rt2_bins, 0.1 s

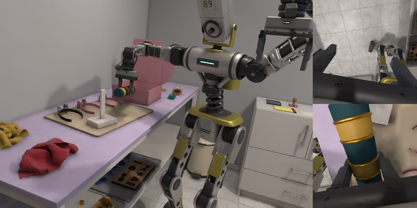R 285 -377 159, 10 2 -99, 45 -89 2, 49. L 392 396 442, 0 0 -100, 0 -100 0, 110. Base. Camera 1151 605 498, -72 -63 -29, -67 74 9

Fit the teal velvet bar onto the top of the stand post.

0 139 129 141 131 126 122 163 128 128 128 128 128 128 0 128 128 128
